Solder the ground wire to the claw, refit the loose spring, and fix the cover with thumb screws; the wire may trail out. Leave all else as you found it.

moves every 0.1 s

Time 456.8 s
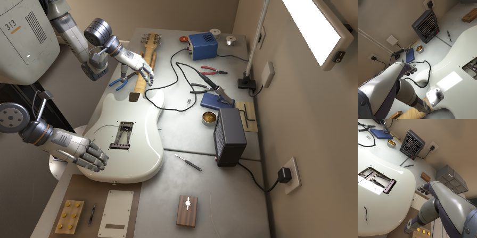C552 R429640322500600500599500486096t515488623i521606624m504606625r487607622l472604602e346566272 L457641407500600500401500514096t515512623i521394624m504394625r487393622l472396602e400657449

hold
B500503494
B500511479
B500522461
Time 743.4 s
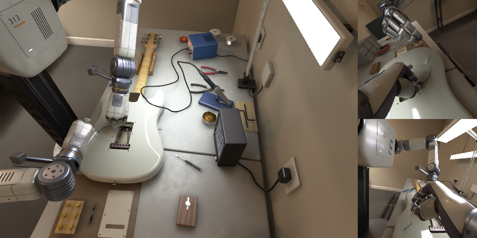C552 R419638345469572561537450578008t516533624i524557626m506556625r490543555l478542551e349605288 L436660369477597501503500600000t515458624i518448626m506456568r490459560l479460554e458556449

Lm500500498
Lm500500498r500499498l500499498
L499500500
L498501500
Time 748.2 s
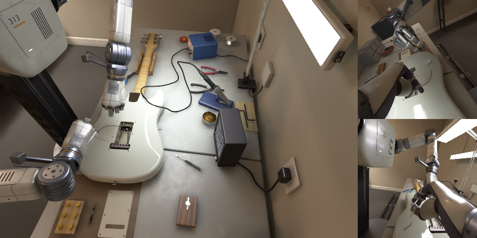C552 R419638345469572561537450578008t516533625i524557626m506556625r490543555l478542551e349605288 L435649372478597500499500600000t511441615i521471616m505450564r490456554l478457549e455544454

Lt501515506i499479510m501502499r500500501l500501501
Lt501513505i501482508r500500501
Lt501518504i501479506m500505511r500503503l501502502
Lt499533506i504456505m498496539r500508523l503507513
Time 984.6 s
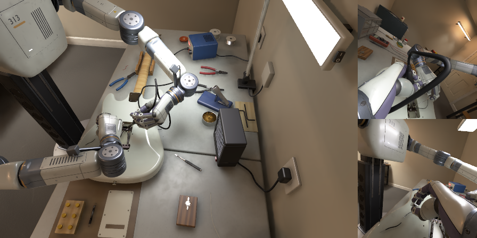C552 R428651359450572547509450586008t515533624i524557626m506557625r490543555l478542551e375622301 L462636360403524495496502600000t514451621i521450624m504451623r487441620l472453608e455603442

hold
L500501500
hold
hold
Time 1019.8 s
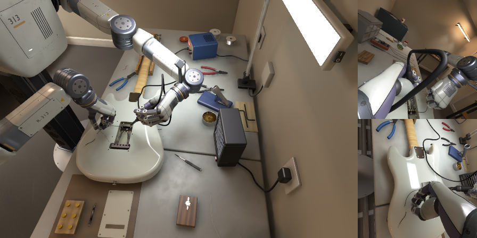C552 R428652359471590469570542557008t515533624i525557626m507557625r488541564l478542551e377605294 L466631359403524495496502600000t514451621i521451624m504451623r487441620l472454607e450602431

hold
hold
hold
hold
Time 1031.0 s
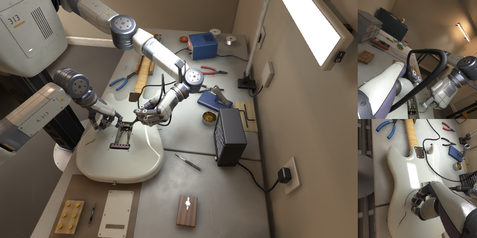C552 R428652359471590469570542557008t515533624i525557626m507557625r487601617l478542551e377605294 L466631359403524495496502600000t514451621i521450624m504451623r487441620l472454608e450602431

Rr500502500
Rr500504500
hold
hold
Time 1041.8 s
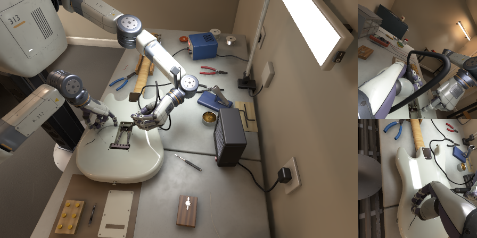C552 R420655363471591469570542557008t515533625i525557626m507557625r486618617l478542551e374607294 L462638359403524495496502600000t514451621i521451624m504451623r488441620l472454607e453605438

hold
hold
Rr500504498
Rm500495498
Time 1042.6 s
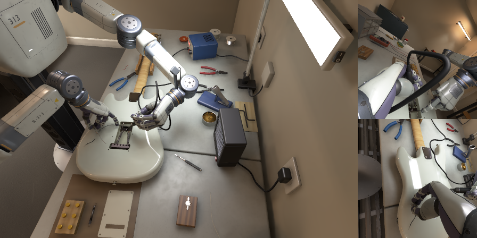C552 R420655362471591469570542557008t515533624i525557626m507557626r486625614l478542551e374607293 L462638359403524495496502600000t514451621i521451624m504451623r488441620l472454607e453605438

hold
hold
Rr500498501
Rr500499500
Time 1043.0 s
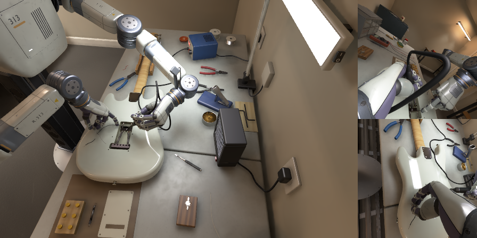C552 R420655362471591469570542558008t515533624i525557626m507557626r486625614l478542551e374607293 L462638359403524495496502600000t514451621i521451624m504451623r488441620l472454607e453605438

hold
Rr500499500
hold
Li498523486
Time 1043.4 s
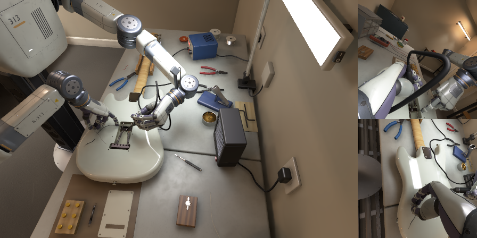C552 R420655362471591469570542557008t515533624i525557626m507557626r486624614l478542551e374607293 L462638359403524495496502600000t514451621i521451624m504451623r488441620l472454607e453605438

hold
R499500499
hold
hold
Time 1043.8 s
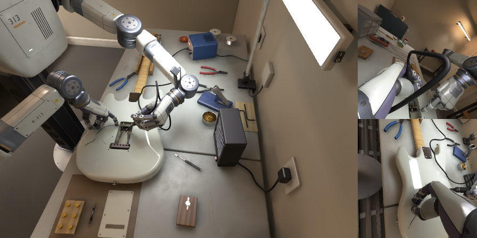C552 R420655362471591469570542557008t515533624i525557626m507557626r486624614l478542551e373607293 L462638359403524495496502600000t514451621i521451624m504451623r488441620l472454607e453605438

R499501499
R498501499
hold
R498500499
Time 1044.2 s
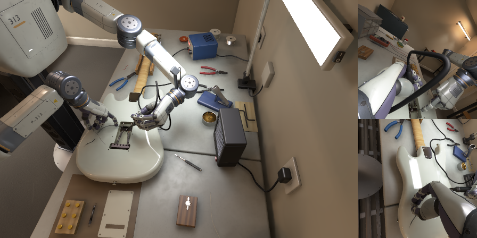C552 R420655362471591469570542557008t515533624i525557626m507557626r485624614l478542551e373606293 L462638359403524495496502600000t514451621i521451624m504451623r488441620l472454607e453605438

hold
R499500499
hold
hold
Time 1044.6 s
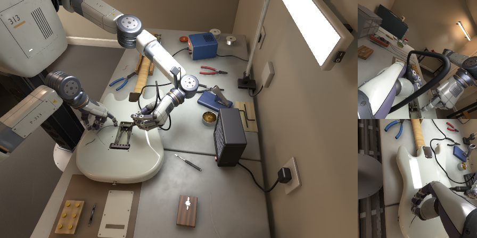C552 R419655361471591469570542557008t515533624i525557626m507557626r485624614l478542551e372606293 L462638359403524495496502600000t514451621i521451624m504451623r488441620l472454607e453605438

hold
hold
hold
hold
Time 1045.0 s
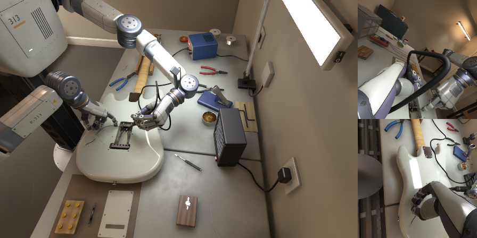C552 R419655361471591469570542557008t515533624i525557626m507557626r485624614l478542551e372606293 L462638359403524495496502600000t514451621i521451624m504451623r488441620l472454607e453605438

hold
hold
hold
hold
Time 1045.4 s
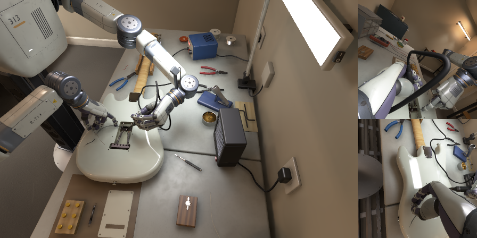C552 R419655361471591469570542557008t515533624i525557626m507557626r485624614l478542551e372606293 L462638359403524495496502600000t514451621i521451624m504451623r488441620l472454607e453605438

R499500499
hold
hold
R499500499
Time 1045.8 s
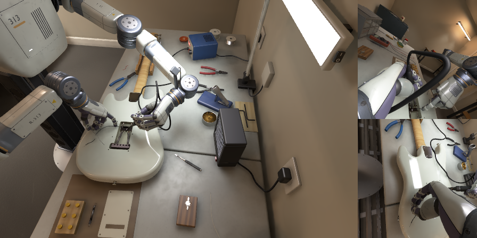C552 R419655361471591469570542557008t515533624i525557626m507557626r485624614l478542551e372606293 L462638359403524495496502600000t514451621i521451624m504451623r488441620l472454607e453605438

hold
hold
hold
hold
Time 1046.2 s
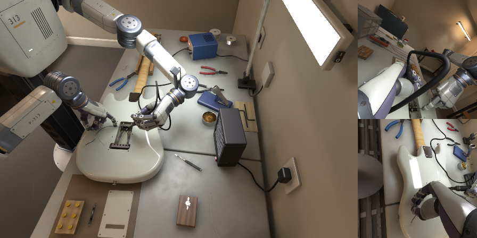C552 R419655361471591469570542557008t515533624i525557626m507557626r485624614l478542551e372606292 L462638359403524495496502600000t514451621i521451624m504451623r488441620l472454607e453605438

hold
L500498500
L500496500
R500499500 L501494500
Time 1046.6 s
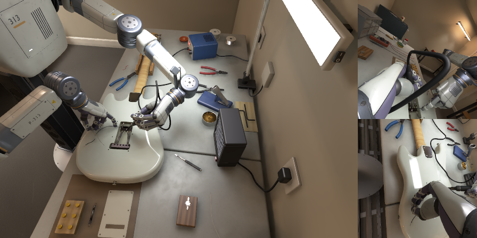C552 R419655361471591469570542557008t515533624i525557626m507557626r485624614l478542551e372606292 L462637359403524495496502600000t514451621i521451624m504451623r488441620l472454607e453605439

R500498500 L503494500
R500496500 L506491499
R500496500 L508489498
L508487498
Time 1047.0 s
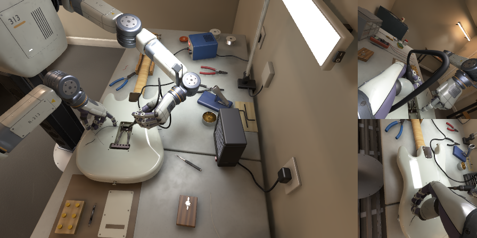C552 R419654361471590469570542557008t515533624i525557626m507557626r485624614l478542551e372606292 L464634359403524495496503600000t514451621i521451624m504451623r488441620l472454607e452603436

L506488499e481497468
L503492500e484498474
Le489500483
hold
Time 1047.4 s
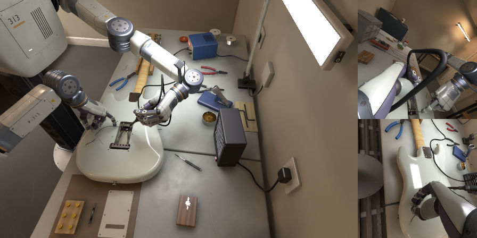C552 R419654361471590469570542557008t515533624i525557626m507557626r485624614l478542551e372606292 L466631358403524495495502600000t514451621i521451624m504451623r488441620l472454607e447602427

hold
hold
hold
R505499499
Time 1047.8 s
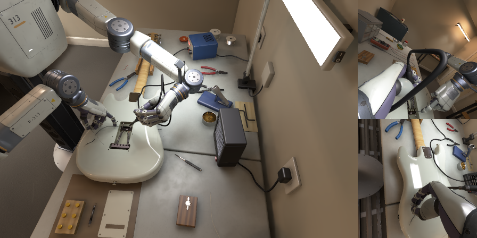C552 R419654361471590469570542557008t515533624i525557626m507557626r485624614l478542551e372606292 L466631359403524495496502600000t514451621i521451624m504451623r488441620l472454607e447602427

R511499499
R515499499
R515500499
R515503499
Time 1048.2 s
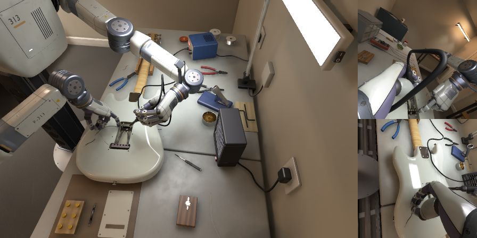C552 R424654360471590469570542557008t515533624i525557626m507557626r485624614l478542551e375606293 L466631359403524495496502600000t514451621i521451624m504451623r488441620l472454607e447602427

R513505499
R509508500
R504510500
hold
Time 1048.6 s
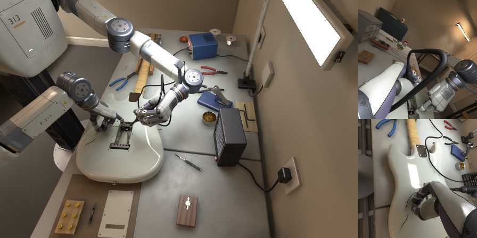C552 R427656360471591469570542557008t515533624i525557626m507557626r486623615l478542551e376607295 L466631359403524495496502600000t514451621i521451624m504451623r488441620l472454607e447602427

R499505499
Rm500496498r500499501
Rr500498502
hold
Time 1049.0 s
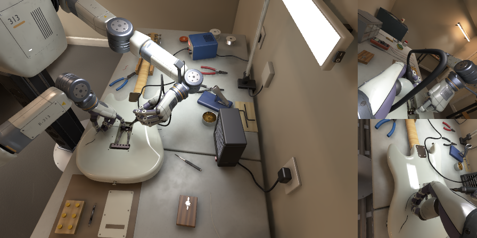C552 R428656360473591470571540558009t515534624i525557626m508558626r486622615l478542551e376607294 L466631359403524495496503600000t514451621i521451624m504451623r488441620l472454607e447602427

Rm499495498r499499501
Rr498501500
R499503500499501503500
R499501501499504503500
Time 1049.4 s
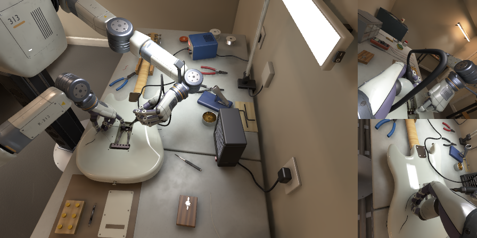C552 R427656360473591470571540558009t515534624i525557626m507558626r486622616l478542551e375607294 L466631359403524495496503600000t514451621i521451624m504451623r488441620l472454607e447602427

R500500504499509503500
R500500508499515503500
R500501511499519502500r500502498
R500500513499521502500r501501499
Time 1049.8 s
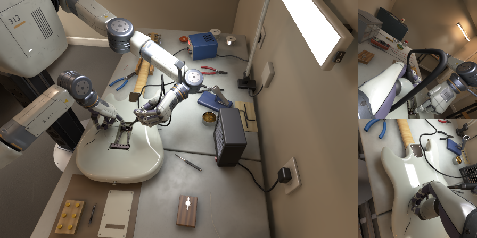C552 R427656363466590474578542545009t515534624i525557626m507558626r485623615l478542551e378609296 L466631359403524495496502600000t514451621i521451624m504451623r488441620l472454607e447602427

R500499513499521502500
R500499513499522502500
R500500512499520501500
R499500510499518501500
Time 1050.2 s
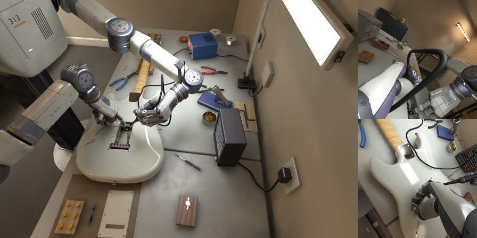C552 R427656368458589484587544522009t515534624i525557626m507558626r485624615l478542551e383612300 L466631359403524495496502600000t514451621i521451624m504451623r488441620l472454607e447602427

R499500507499513500500
hold
hold
hold
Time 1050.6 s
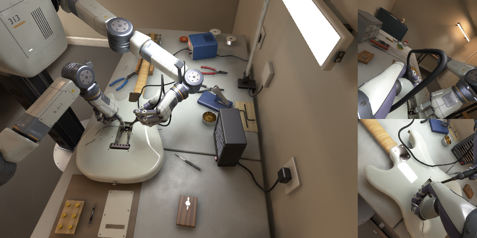C552 R427656370457589488589544511009t515534624i525557626m507558626r485624615l478542551e385613301 L466631359403524495496502600000t514451621i521451624m504451623r488441620l472454607e447602427

R501500500
R501500501
R501500502
hold
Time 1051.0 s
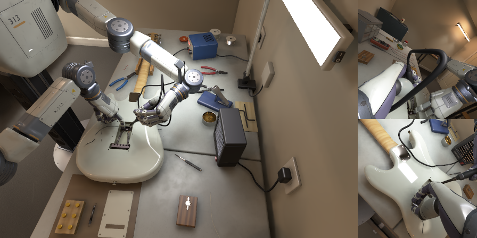C552 R427656370457589488589545511009t515534624i525557626m507558626r485624615l478542551e385613302 L466631359403524495496502600000t514451621i521451624m504451623r488441620l472454607e447602427

R501501501
hold
hold
hold
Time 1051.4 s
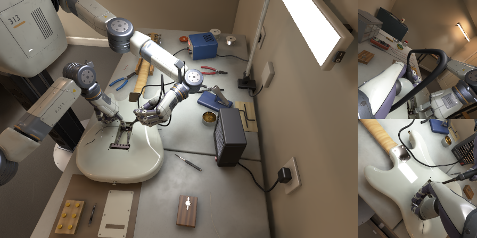C552 R427656371457589488589544511009t515534624i525557626m507558626r485624615l478542551e385613302 L466631359403524495496502600000t514451621i521451624m504451623r488441620l472454607e447602427

hold
hold
R499501500
R499502500
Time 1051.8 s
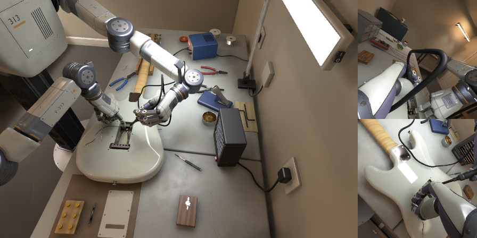C552 R427656371457589488589544511009t515534624i525557626m507558626r485624615l478542551e385613302 L466631359403524495496502600000t514451621i521451624m504451623r488441620l472454607e447602427

R500503500
hold
R500502500
R500502501
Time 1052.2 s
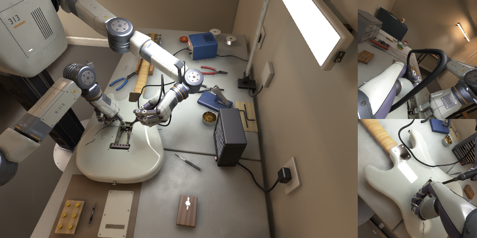C552 R427657371457589488589544511009t515534624i525557626m507558626r485624615l478542551e385614302 L466631359403524495496502600000t514451621i521451624m504451623r488441620l472454607e447602427

R499503501
hold
R500500500r501500500
Rr502499500
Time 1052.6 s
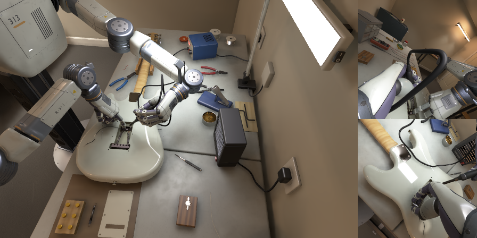C552 R427658371457590488589544511009t515534624i525557626m507558626r484624614l478542551e385614302 L466631359403524495496502600000t514451621i521451624m504451623r488441620l472454607e447602427

hold
hold
Rr501500500
hold
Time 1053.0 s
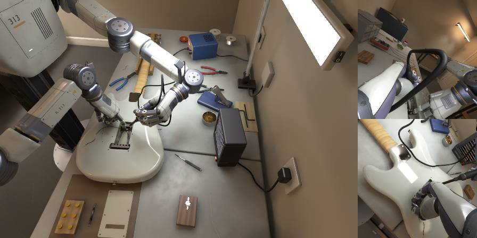C552 R427657371457589488589544511009t515534624i525557626m507558626r485623614l478542551e385614302 L466631359403524495496502600000t514451621i521451624m504451623r488441620l472454607e447602427

hold
hold
hold
hold
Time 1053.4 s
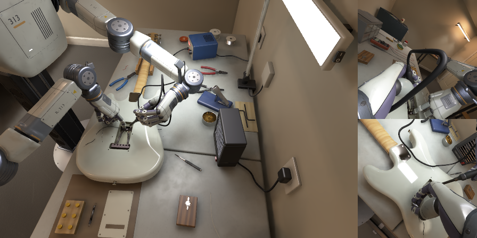C552 R427657371457589488589544511009t515534624i525557626m507558626r485624614l478542551e385614302 L466631359403524495496502600000t514451621i521451624m504451623r488441620l472454607e447602427

hold
hold
hold
hold
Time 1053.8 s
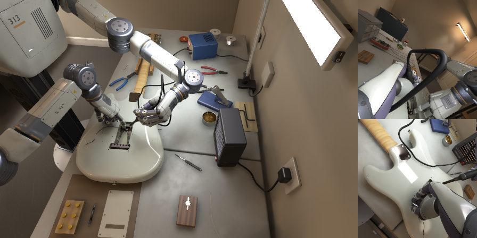C552 R427657371457589488589544511009t515534624i525557626m507558626r485624614l478542551e385614302 L466631359403524495496502600000t514451621i521451624m504451623r488441620l472454607e447602427

R499500500
hold
hold
hold
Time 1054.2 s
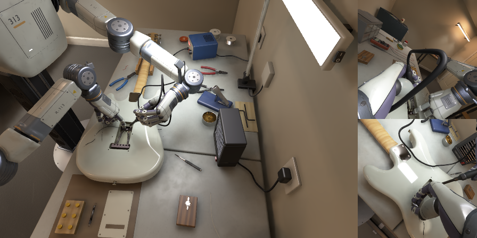C552 R427657371457589488589544511009t515534624i525557626m507558626r485624614l478542551e385614302 L466631359403524495496502600000t514451621i521451624m504451623r488441620l472454607e447602427

hold
hold
hold
R500501500
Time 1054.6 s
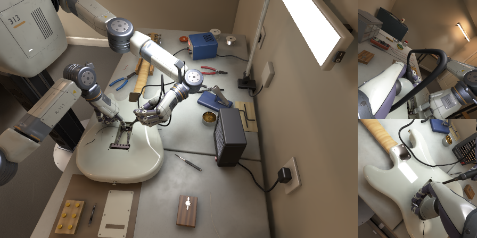C552 R427657371457589488589544511009t515534624i525557626m507558626r485624614l478542551e385614302 L466631359403524495496502600000t514451621i521451624m504451623r488441620l472454607e447602427

hold
hold
hold
hold
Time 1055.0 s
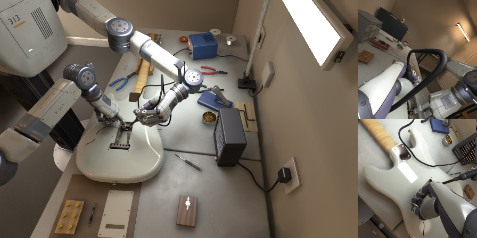C552 R427658371457589488589544511009t515534624i525557626m507558626r485624614l478542551e385614302 L466631359403524495496502600000t514451621i521451624m504451623r488441620l472454607e447602427

hold
hold
hold
hold
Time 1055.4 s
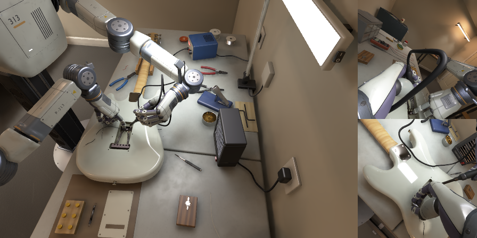C552 R427658371457590488589544511009t515534624i525557626m507558626r485624614l478542551e385614302 L466631359403524495496502600000t514451621i521451624m504451623r488441620l472454607e447602427

hold
hold
hold
hold
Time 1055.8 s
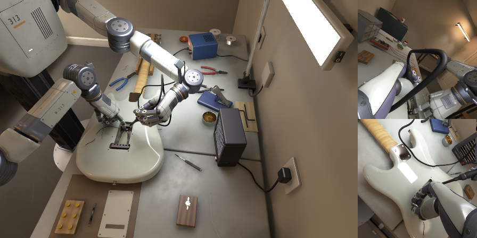C552 R427658371457590488589544511009t515534624i525557626m507558626r485624614l478542551e385614302 L466631359403524495496502600000t514451621i521451624m504451623r488441620l472454607e447602427

hold
hold
hold
hold
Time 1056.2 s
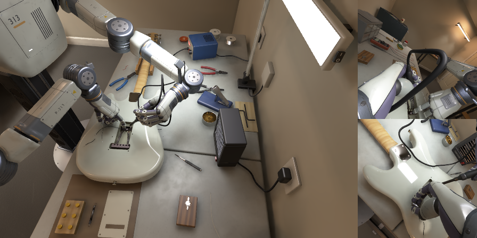C552 R427658371457590488589544511009t515534624i525557626m507558626r485624614l478542551e385614302 L466631359403524495496502600000t514451621i521451624m504451623r488441620l472454607e447602427

hold
hold
hold
hold
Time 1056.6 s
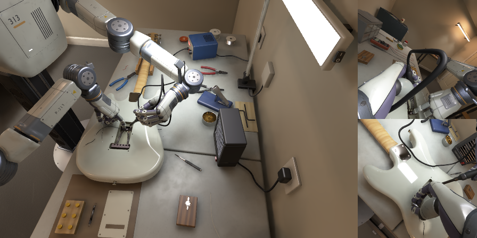C552 R427658371457590488589544511009t515534624i525557626m507558626r485624614l478542551e385614302 L466631359403524495496502600000t514451621i521451624m504451623r488441620l472454607e447602427

hold
hold
hold
hold
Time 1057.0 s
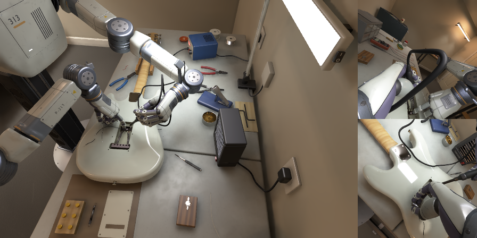C552 R427658371457590488589544511009t515534624i525557626m507558626r485624614l478542551e385614302 L466631359403524495496502600000t514451621i521451624m504451623r488441620l472454607e447602427

hold
hold
hold
hold
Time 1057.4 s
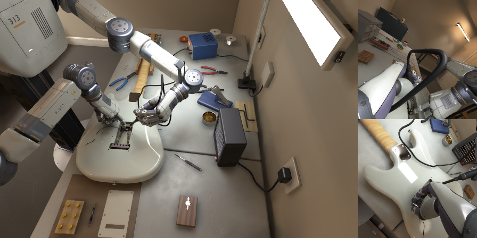C552 R427658371457590488589544511009t515534624i525557626m507558626r485624614l478542551e385614302 L466631359403524495496502600000t514451621i521451624m504451623r488441620l472454607e447602427

hold
hold
hold
hold
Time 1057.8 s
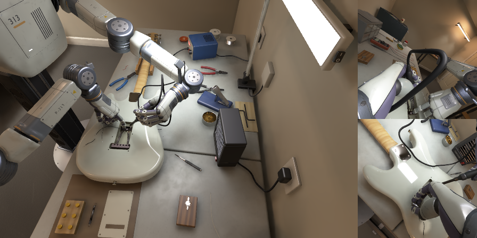C552 R427658371457590488589544511009t515534624i525557626m507558626r485624614l478542551e385614302 L466631359403524495496502600000t514451621i521451624m504451623r488441620l472454607e447602427

hold
hold
hold
hold
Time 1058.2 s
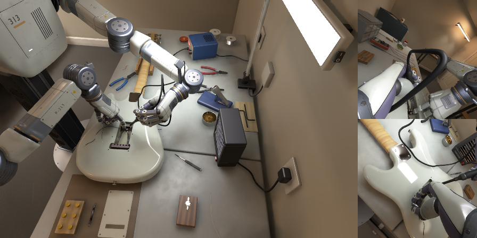C552 R427658371457590488589544511009t515534624i525557626m507558626r485624614l478542551e385614302 L466631359403524495496502600000t514451621i521451624m504451623r488441620l472454607e447602427

hold
hold
hold
hold
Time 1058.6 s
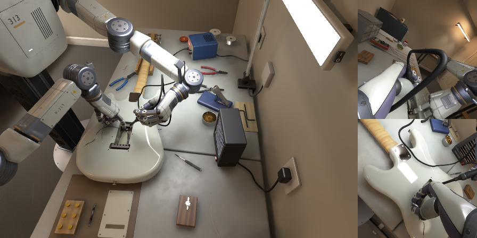C552 R427658371457590488589544511009t515534624i525557626m507558626r485624614l478542551e385614302 L466631359403524495496502600000t514451621i521451624m504451623r488441620l472454607e447602427

hold
hold
hold
hold
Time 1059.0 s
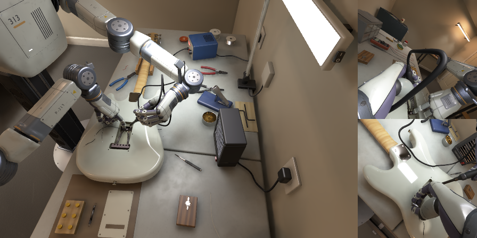C552 R427658371457590488589544511009t515534624i525557626m507558626r485624614l478542551e385614302 L466631359403524495496502600000t514451621i521451624m504451623r488441620l472454607e447602427

hold
hold
hold
hold
